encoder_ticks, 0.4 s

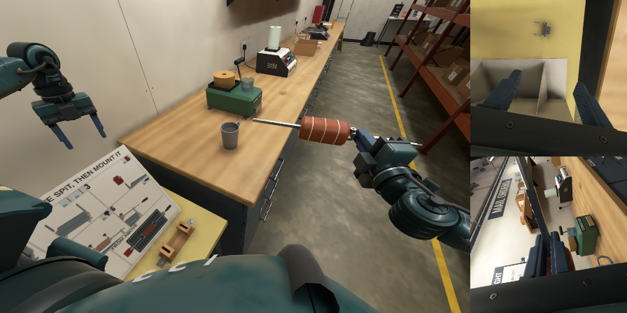R joints 70 61 -90 130 -23 -57 8, 527 -167 334, 97 23 -1, -1 0 -100, 8. L joints 85 89 -76 86 -90 104 61, 352 570 280, -9 -2 -100, 90 -43 -7, 74. Torso joints 481. Base. Head 18 44. Camera 108 25 593, 68 22 -69, 31 -95 0
2844,2741,1024,3531,1787,1396,2138,8,3013,3059,1189,3024,1026,3236,2747,74,481,0,0,2048,2252,2549

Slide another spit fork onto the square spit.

2841,2740,1026,3532,1783,1396,2145,0,2897,3065,1119,2984,1017,3061,3164,74,481,0,0,2048,2251,2548
